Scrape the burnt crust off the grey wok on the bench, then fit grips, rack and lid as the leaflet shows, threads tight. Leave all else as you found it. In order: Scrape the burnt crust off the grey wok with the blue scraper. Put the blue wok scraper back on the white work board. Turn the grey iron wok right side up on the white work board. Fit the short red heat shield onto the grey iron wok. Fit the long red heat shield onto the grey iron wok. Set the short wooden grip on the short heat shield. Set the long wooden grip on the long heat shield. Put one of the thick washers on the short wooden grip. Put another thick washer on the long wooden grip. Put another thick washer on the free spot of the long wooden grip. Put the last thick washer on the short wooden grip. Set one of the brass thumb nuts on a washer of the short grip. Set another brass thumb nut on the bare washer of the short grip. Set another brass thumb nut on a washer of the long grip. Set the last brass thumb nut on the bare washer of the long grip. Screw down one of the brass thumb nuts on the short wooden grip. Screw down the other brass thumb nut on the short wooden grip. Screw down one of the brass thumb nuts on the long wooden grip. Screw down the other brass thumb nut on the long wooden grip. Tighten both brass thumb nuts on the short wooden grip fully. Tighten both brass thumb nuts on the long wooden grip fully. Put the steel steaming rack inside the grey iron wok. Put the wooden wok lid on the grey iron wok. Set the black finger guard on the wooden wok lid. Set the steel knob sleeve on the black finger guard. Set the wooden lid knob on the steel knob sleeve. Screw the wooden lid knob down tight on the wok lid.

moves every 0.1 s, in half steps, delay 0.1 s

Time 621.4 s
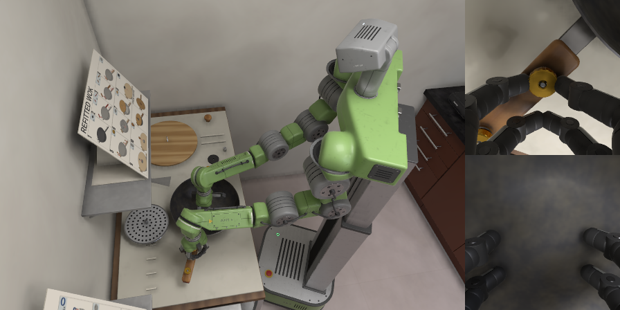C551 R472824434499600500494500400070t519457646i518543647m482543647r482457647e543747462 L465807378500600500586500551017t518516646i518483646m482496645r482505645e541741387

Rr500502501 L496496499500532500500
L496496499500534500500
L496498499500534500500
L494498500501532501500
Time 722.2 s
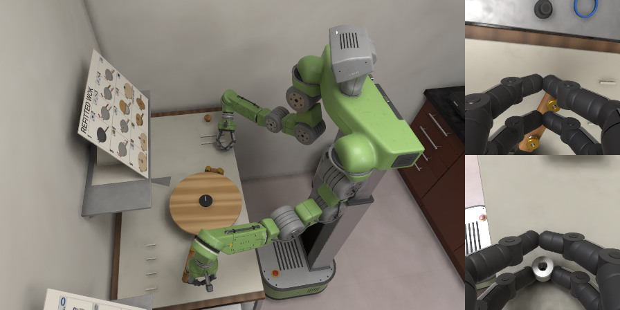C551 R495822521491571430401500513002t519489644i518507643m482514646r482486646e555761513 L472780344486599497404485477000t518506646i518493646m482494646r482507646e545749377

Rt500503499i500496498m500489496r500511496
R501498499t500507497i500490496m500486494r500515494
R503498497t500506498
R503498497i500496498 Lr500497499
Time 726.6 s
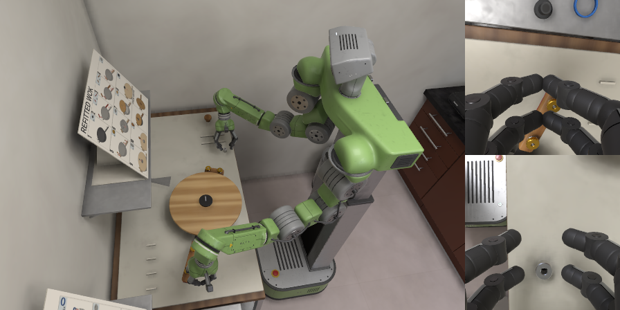C551 R496812517505592461401500487034t519475647i518525646m482525647r482475646e559759503 L472780344486599497404485477000t518506646i518493646m482494646r482507646e545749377

R502526504
R502530507
R502530504
R501524501
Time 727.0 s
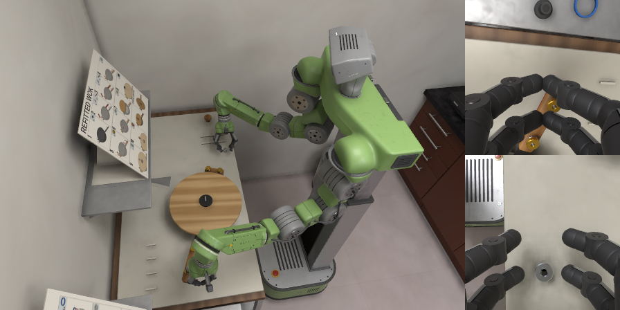C551 R496817518505592461401500487034t519475647i518525646m482525647r482475646e559761503 L472780344486599497404485477000t518506646i518493646m482494646r482507646e545749377

R503520500
R503516500
R503512500
R501508501
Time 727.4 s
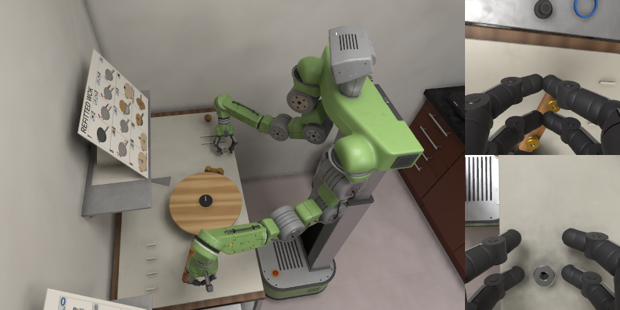C551 R496821518505592461401500487034t519475647i518525646m482525647r482475646e559764503 L472780344486599497404485477000t518506646i518493646m482494646r482507646e545749377

hold
hold
hold
Rt500506500i500495500m500494500r500505500 Lm500503498
Rt500512500i500489500m500488500r500511500
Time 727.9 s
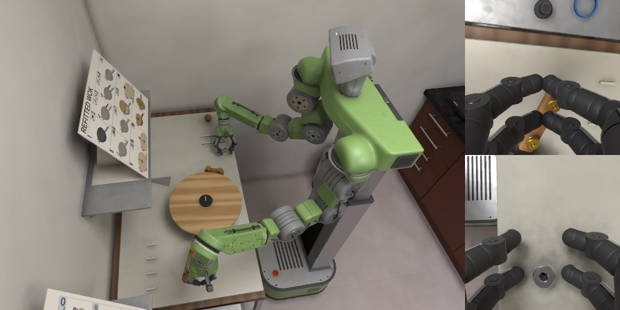C551 R496823518505592461401500487032t519476647i518524646m482524647r482476647e559765503 L472780344486599497404485477000t518506646i518493646m482494646r482507646e545749377

Rt500512500i500488500m500488500r500512500
Rt500504499i500495499m500495499r500505499
Rt500505497i500492497m500491496r500508497
Rt500508496i500488495m500486494r500514494
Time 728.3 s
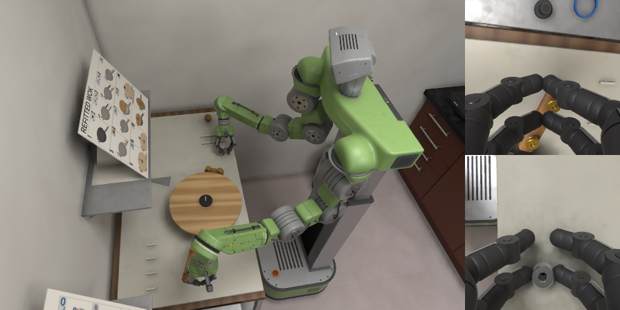C551 R496823518505592461401500487012t519486646i518514646m482516647r482484647e559765503 L472780344486599497404485477000t518506646i518493646m482494646r482507646e545749377

Rt500509496i500488494m500484493r500515493
Rt500505498i500492497m500485494r500515494
Rt499500500i500499500m500489496r500510496
Rt500494502i500507503m500497499r500502499
hold
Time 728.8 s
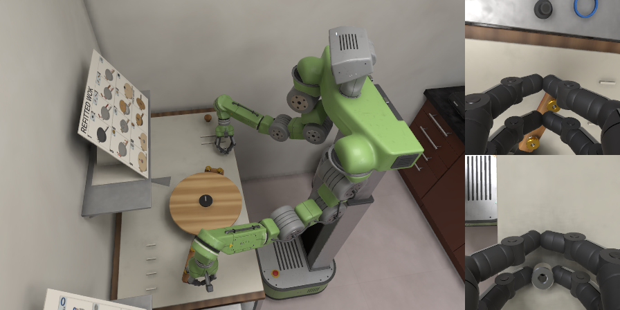C551 R496823518505592461401500487000t518492643i518506643m482515646r482485646e559765503 L472780344486599497404485477000t518506646i518493646m482494646r482507646e545749377

Rt500498501i500503501m500495498r500506498
Rt500505498i500494497m500488495r500513495
Rt500508497i500490496m500485494r500516494
hold
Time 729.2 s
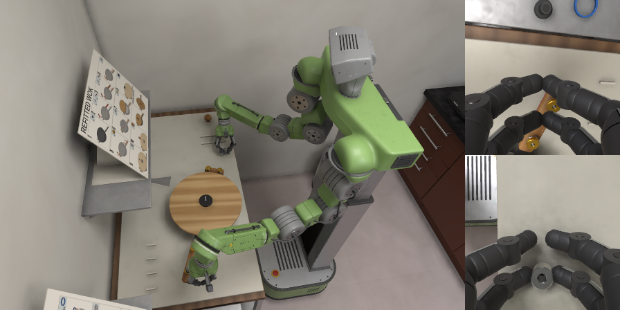C551 R496823518505592461401500487004t518490645i518509644m482515646r482484646e559765503 L472780344486599497404485477000t518506646i518493646m482494646r482507646e545749377

Rt500503499
Rt500496501i500505502m500495498r500505498
Rt500494502i500508502m500497499r500502499
Ri500507502m500497499
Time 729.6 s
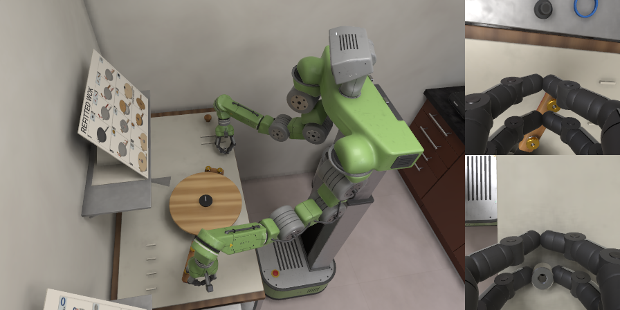C551 R496823518505592461401500487001t518491644i518507643m482515646r482484646e559765503 L472780344486599497404485477000t518506646i518493646m482494646r482507646e545749377

Rt500502500i500499499m500491497r500509497
Rt500508497i500490496m500485494r500515494
Rr500516494
Rt500504498r500515494
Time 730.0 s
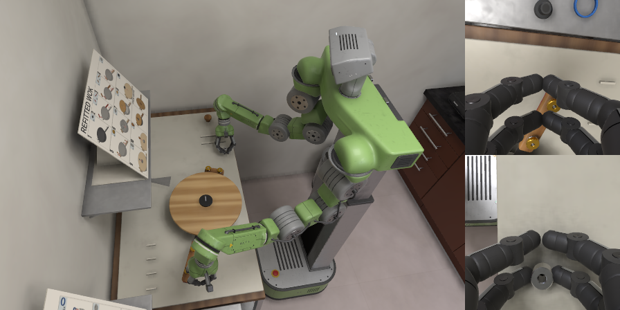C551 R496823518505592461401500487000t518493643i518506642m482514646r482484646e559765503 L472780344486599497404485477000t518506646i518493646m482494646r482507646e545749377

Rt500499500i500499500m500490496r500511496
Rt500494502i500507503m500498499r500503499 Lm500504499
hold
Rt500498501i500504501m500494498r500505498
Rt500505498i500494497m500487495r500512495
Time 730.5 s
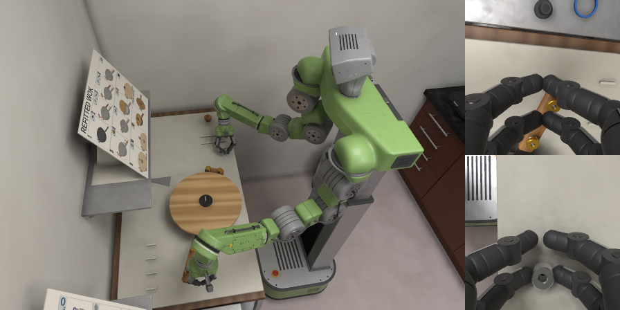C551 R496823518505592461401500487006t518488645i518510644m482516646r482484646e559765503 L472780344486599497404485477000t518506646i518493646m482494646r482507646e545749377

Rt500508497i500490496m500484494r500515494
hold
Rt500503499
Rt500496501i500505502m500495498r500505498
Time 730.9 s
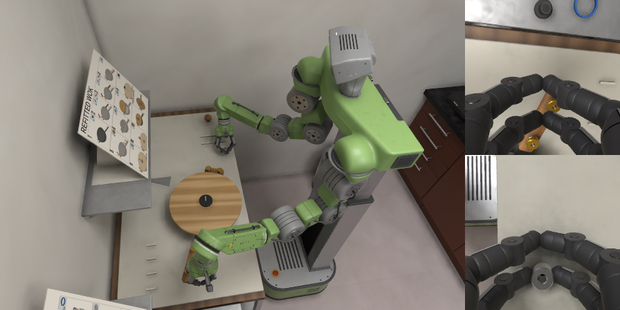C551 R496823518505592461401500487000t518493643i518505642m482514646r482485645e559765503 L472780344486599497404485477000t518506646i518493646m482494646r482507646e545749377

Rt500494502i500508503m500498499r500503500
Rm500497499
Rt500502500i500498499m500491497r500509497
Rt500508497i500490496m500485494r500515494
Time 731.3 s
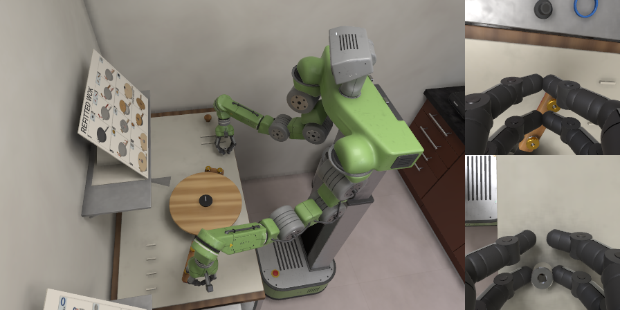C551 R496823518505592461401500487008t518487645i518512645m482515646r482484646e559765503 L472780344486599497404485477000t518506646i518493646m482494646r482507646e545749377

Ri500490496m500485494r500515494
Rt500504498
Rt500499500i500499500m500490496r500511496
Rt500494502i500507503m500497499r500503499
hold
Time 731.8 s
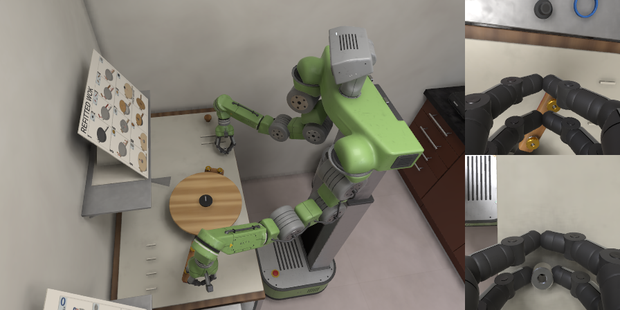C551 R496823518505592461401500487000t518492643i518506642m482514646r482485646e559765503 L472780344486599497404485477000t518506646i518493646m482494646r482507646e545749377

Rt500498501i500504501m500494498r500505498
Rt500505498i500494497m500488495r500512495
Rt500508497i500490495m500485494r500515494
Rr500515494
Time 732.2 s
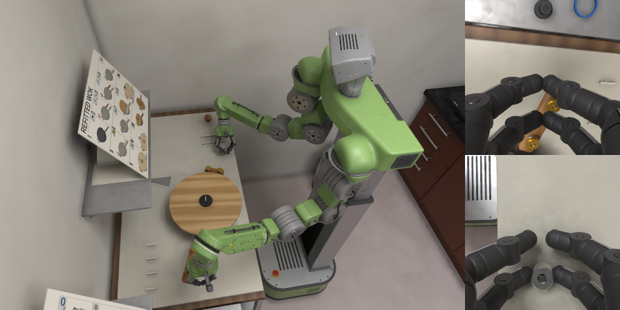C551 R496823518505592461401500487001t518491644i518508643m482514646r482485646e559765503 L472780344486599497404485477000t518506646i518493646m482494646r482507646e545749377

Rt500503499i500495498
Rt500496501i500505502m500495498r500505498
Rt500494502i500507503m500498499r500503499
hold
Rt500501500i500498500m500491497r500509497
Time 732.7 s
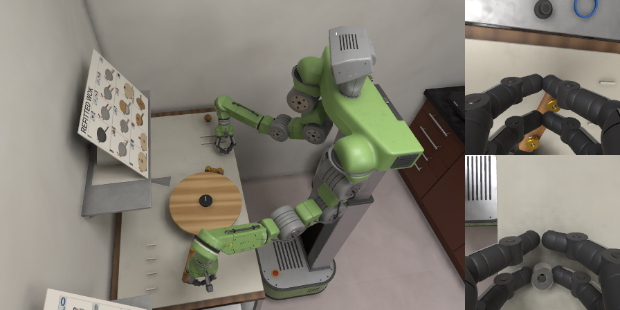C551 R496823518505592461401500487003t518490644i518509643m482515646r482484646e559765503 L472780344486599497404485477000t518506646i518493646m482494646r482507646e545749377

Rt500507497i500490496m500485494r500515494
Rt500507497m500485494
Rm500485494
Rt500500501i500501500m500489496r500510496
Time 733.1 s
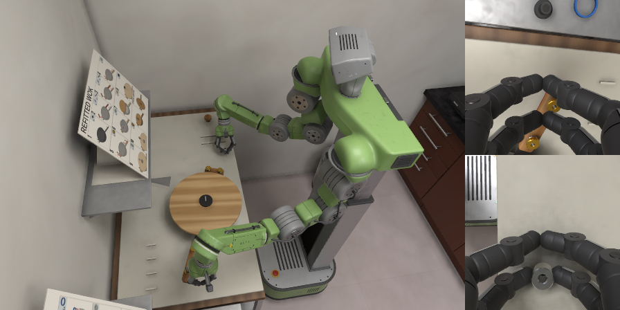C551 R496823518505592461401500487000t518492643i518505642m482514646r482485645e559765503 L472780344486599497404485477000t518506646i518493646m482494646r482507646e545749377

Rt500495503i500508503m500497500r500502500
Rt500495502
Rt500500499i500500501m500491497r500509497
Rt500507497i500491496m500485494r500515494
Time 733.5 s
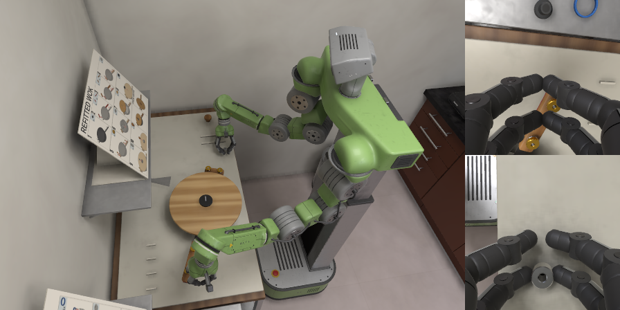C551 R496823518505592461401500487007t518488645i518511645m482515646r482484646e559765503 L472780344486599497404485477000t518506646i518493646m482494646r482507646e545749377

Rt500507497i500490495m500485493 Lm500503498
Rr500515494
Rt500499500i500501500m500491496r500510496
Rt500494502i500507503m500498499r500503499
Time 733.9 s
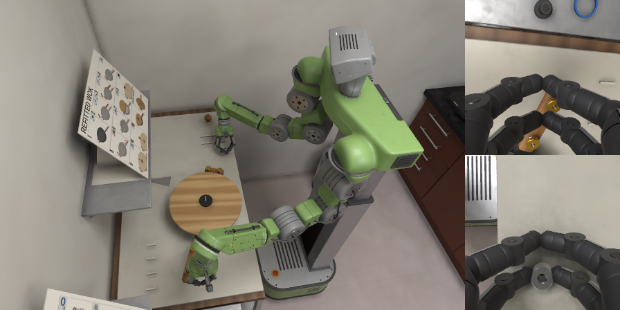C551 R496823518505592461401500487000t518492643i518506642m482514646r482485646e559765503 L472780344486599497404485477000t518506646i518493646m482494646r482507646e545749377

R501496499i500507503
R501490499t500500501i500501500m500492497r500508497
R500482494t500506497i500491496m500485494r500514494
R494472486500498500500t500507497i500490496m500484494r500515494
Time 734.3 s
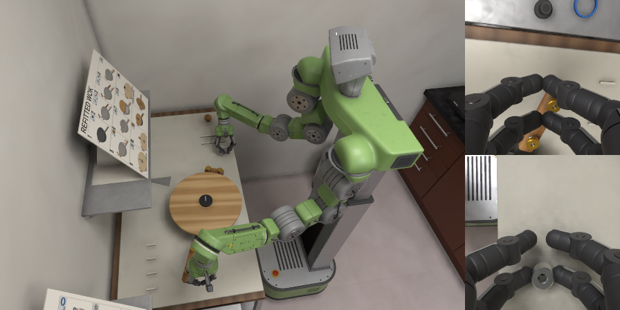C551 R496821518505592461401500487005t518489645i518510644m482515646r482485646e559764503 L472780344486599497404485477000t518506646i518493646m482494646r482507646e545749377

R482462469m500485494
R469452451500496500500t500501500i500499500m500489496r500511496
R454446435500494500500t500495502i500508503m500498499r500503499e474484495
R447442422500492500500t500495502e464492494 Lm500504499e499500499
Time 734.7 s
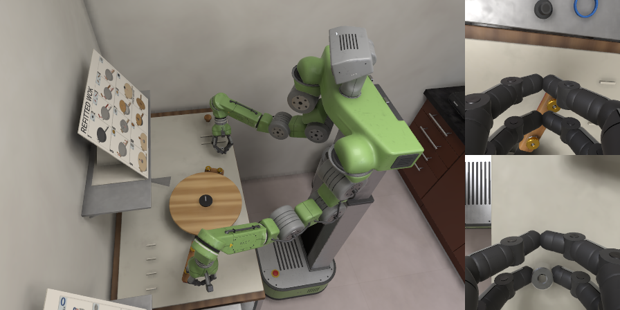C551 R490812509506592462401500484000t518491644i518507643m482515646r482484646e556759502 L472780344486599497404485477000t518506646i518493646m482494646r482507646e545749377

R444442414499492501500t500497501i500504501m500495498r500505498e459486491
R446442408499492501500t500504499i500494498m500488496r500511496e459478489
R456448404499492501500t500507497i500489496m500484494r500515494e460482484
R467454398499492501500i500491496m500485494e467486480
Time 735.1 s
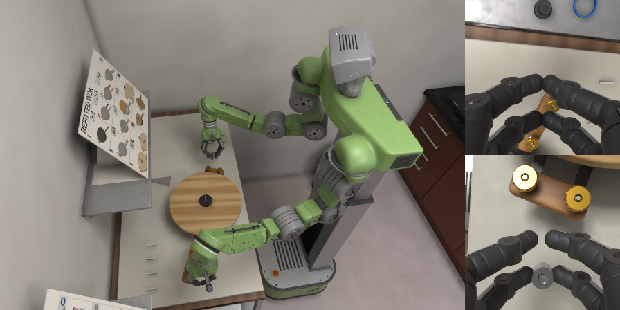C551 R479801490508592462402500478000t518492644i518506643m482514646r482485646e548756500 L472780344486599497404485477000t518506646i518493646m482494646r482507646e545748377

R480458390499492501500e474488475
R488462387500490500500t500497501i500504501m500494498r500507498e475490471
R492464386497490500500t500495502i500508503m500498499r500503499e472492468
R492464383497488500500e471488467
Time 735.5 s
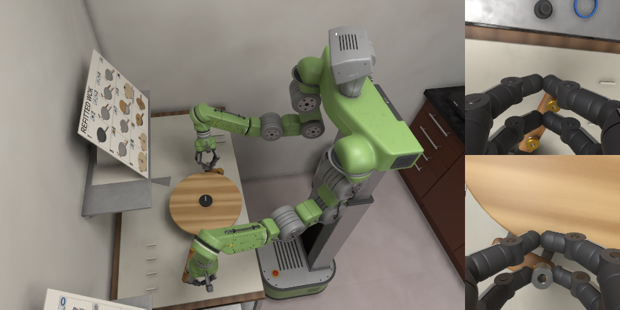C551 R475793467511592463404500472002t518490644i518508643m482515646r482484646e543754494 L472781344486599497404485477000t518506646i518493646m482494646r482507646e545748377

R492464383497490500500t500501500i500499500m500492497r500508497e471484464
R494466387499490501500t500507497i500491496m500485494r500514494e468482461
R495470394499490501500i500490496m500484494r500515494e466484460
R496476411499492501500m500485494e468484461
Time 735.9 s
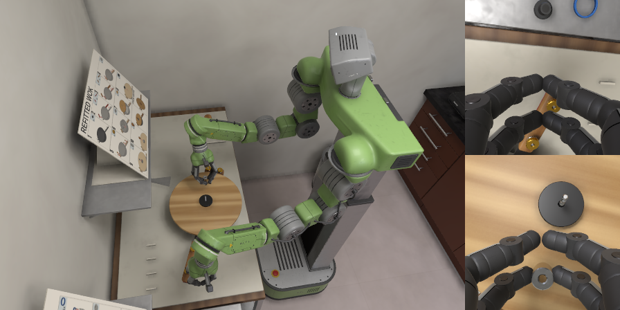C551 R474787444514592464407500464000t518493643i518506642m482514646r482485645e537750485 L472780344486599497404485477000t518506646i518493646m482494646r482507646e545748377

R496482434497494500500t500501500i500499500m500489496r500511496
R499490458t500494503i500508503m500498500r500503500
R501496482499498501500t500495502
R503500497t500497500i500504501m500495498r500505498
